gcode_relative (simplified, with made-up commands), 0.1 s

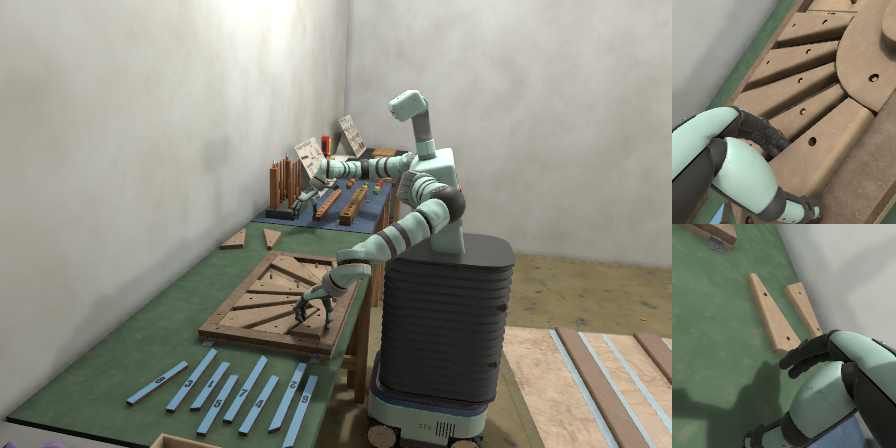R 541 -50 66, 1 -1 -100, 76 65 0, 64, tips 12 1 104, 18 78 105, 3 78 105. L 318 675 35, 0 3 -100, -98 19 0, 52, tips 12 -6 105, 17 -69 105, 4 -72 105. Base. Camera 78 1668 638, 18 -93 -32, -98 -21 4

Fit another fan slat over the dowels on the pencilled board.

T1 G91 G1 X0.0 Y0.0 Z0.0 A0.0 B0.0 C0.0 S63.8
T2 G91 G1 X-0.1 Y-0.2 Z1.6 A0.0 B0.0 C0.0 S56.5
T2 M100 (thumb) 0.0 1.7 0.0
T2 M100 (index) 0.0 -2.6 0.0
T2 M100 (middle) 0.0 -1.6 0.0
